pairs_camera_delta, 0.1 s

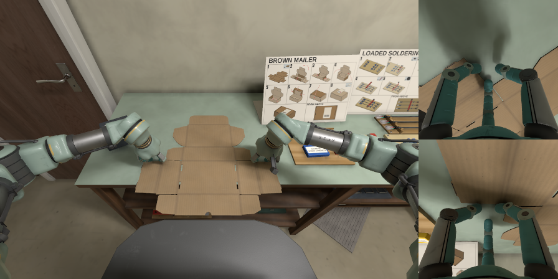R 212 69 724, 0 42 91, -87 -45 21, 29, tips 0 -22 147, 19 12 146, -20 12 147. L -219 68 726, 0 42 91, 0 -91 42, 30, tips 0 23 147, 20 -11 147, -20 -11 147. Base. Head 0 49. Camera 1459, 0 -66 -75

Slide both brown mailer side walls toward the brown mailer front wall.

R: position x=+0 y=+1 z=+1 rotation rx=-0.3 ry=+0.0 rz=+0.0 grip=+2 thumb thumb_x=+0 thumb_y=-2 thumb_z=+1 index index_x=+1 index_y=+0 index_z=+0 middle middle_x=+0 middle_y=+0 middle_z=+0 | L: position x=+0 y=+4 z=+1 rotation rx=-0.5 ry=-0.1 rz=+0.0 grip=+5 thumb thumb_x=+0 thumb_y=+0 thumb_z=+0 index index_x=+2 index_y=-5 index_z=+1 middle middle_x=-1 middle_y=-4 middle_z=+1 | base forward=+0 left=+0 turn_left=+0.0
